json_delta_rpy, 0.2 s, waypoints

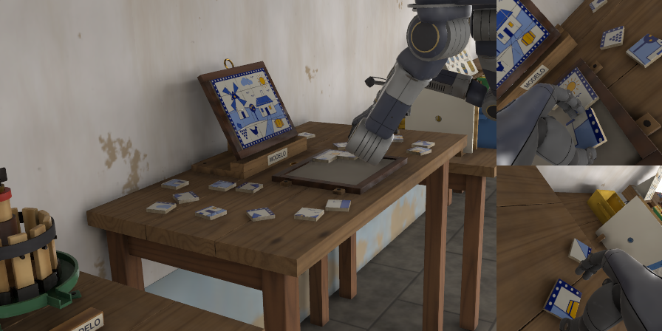R 434 -422 45, 1 -1 -100, 45 -89 1, 68, tips 15 5 124, 23 88 125, 6 89 125, -10 40 66, -21 39 60. L 381 -105 53, -4 1 -100, -100 8 4, 49, tips 15 -13 124, 23 -77 125, 6 -77 125, -10 -43 55, -22 -42 51. Base. Camera -366 1534 522, 56 -78 -27, -82 -57 -5

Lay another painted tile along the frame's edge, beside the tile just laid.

{"right": {"position": {"x": 0.0, "y": 0.4, "z": 0.1}, "thumb": {"thumb_x": -0.2, "thumb_y": -0.3, "thumb_z": 0.0}, "index": {"index_x": 0.0, "index_y": 0.1, "index_z": 0.0}, "ring": {"ring_x": 0.0, "ring_y": 0.0, "ring_z": 0.1}, "little": {"little_x": 0.5, "little_y": 0.1, "little_z": -0.8}}, "left": {"position": {"x": -2.6, "y": -13.2, "z": -8.6}, "rotation": {"roll": -0.5, "pitch": -2.4, "yaw": 4.4}, "grip": 0.36, "thumb": {"thumb_x": 2.5, "thumb_y": -26.5, "thumb_z": -5.0}, "index": {"index_x": -1.1, "index_y": 13.5, "index_z": -2.0}, "middle": {"middle_x": -0.2, "middle_y": 12.5, "middle_z": -3.0}, "ring": {"ring_x": 0.1, "ring_y": 0.4, "ring_z": 0.2}, "little": {"little_x": 0.7, "little_y": 0.9, "little_z": 0.5}}}
